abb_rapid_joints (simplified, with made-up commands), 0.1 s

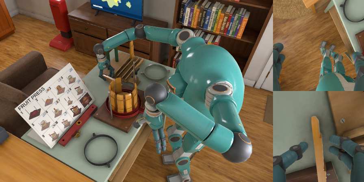R joints 71 62 -69 63 -84 83 -22, 519 -383 32, -16 9 -98, -79 -60 7, 39, tips 0 -29 145, 12 28 147, -12 28 146. L joints 100 98 -60 112 -64 106 -28, 359 358 367, 1 -1 -100, 34 -94 1, 126, tips 0 75 145, 12 -74 147, -12 -74 147. Torso joints 473. Base. Camera 490 851 1129, -10 -69 -71, -99 14 0
T_ROB_R: MoveAbsJ [71.3,61.6,-69.1,63.0,-84.0,82.8,-22.3], v10, fine, tool0;
T_ROB_R: g_MoveTo 39.3;
T_ROB_R: Set_thumb [0.0,-28.6,145.3];
T_ROB_R: Set_index [11.5,27.9,146.5];
T_ROB_R: Set_middle [-11.5,27.6,146.4];
T_ROB_L: MoveAbsJ [100.0,98.2,-59.6,111.5,-63.9,106.5,-27.9], v10, fine, tool0;
T_ROB_L: g_MoveTo 126.1;
T_ROB_L: Set_thumb [0.0,75.1,145.4];
T_ROB_L: Set_index [11.5,-74.0,146.6];
T_ROB_L: Set_middle [-11.5,-74.0,146.6];
Set_torso [473.0];
Set_base [0.0,0.0,0.0];

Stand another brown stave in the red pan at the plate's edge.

T_ROB_R: MoveAbsJ [71.0,61.3,-69.2,62.6,-84.1,82.3,-22.5], v50, fine, tool0;
T_ROB_R: g_MoveTo 39.2;
T_ROB_R: Set_thumb [0.0,-28.2,145.3];
T_ROB_R: Set_index [11.5,28.0,146.5];
T_ROB_R: Set_middle [-11.5,27.1,146.6];
